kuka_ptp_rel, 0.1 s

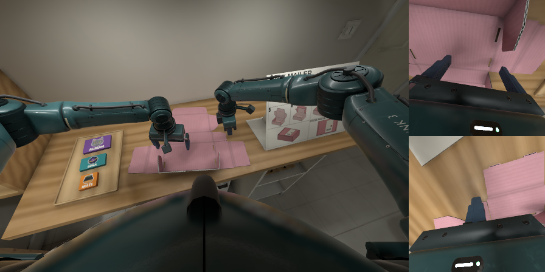R joints 88 12 -116 65 92 -74 -37, 545 -112 36, 1 -19 -98, -100 -2 -1, 0. L joints 78 35 -98 101 70 -74 68, 460 126 48, 12 0 -99, 4 100 0, 110. Torso joints 469. Base. Head 0 50. Camera 106 0 532, 64 0 -77, 0 -100 0

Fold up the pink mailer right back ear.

L: PTP_REL {A1 -1.38, A2 -0.59, A3 -0.39, A4 -1.36, A5 -1.04, A6 0.86, A7 0.70}
